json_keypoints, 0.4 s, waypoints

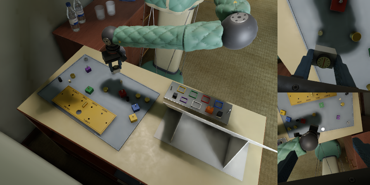R 736 -83 1364, 0 0 -100, 0 -100 0, 110. L 678 1 940, 1 0 -100, 86 -52 1, 39. Camera 1184 457 1660, -49 -30 -82, -53 85 1
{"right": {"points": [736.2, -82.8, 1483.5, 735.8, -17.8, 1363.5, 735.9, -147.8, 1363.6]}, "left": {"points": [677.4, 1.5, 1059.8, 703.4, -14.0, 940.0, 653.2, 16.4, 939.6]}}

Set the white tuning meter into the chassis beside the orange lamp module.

{"right": {"points": [736.0, -80.7, 1484.6, 735.7, -15.8, 1364.6, 735.7, -145.8, 1364.7]}, "left": {"points": [653.2, 153.7, 1060.5, 659.2, 146.2, 940.5, 646.6, 161.8, 940.6]}}
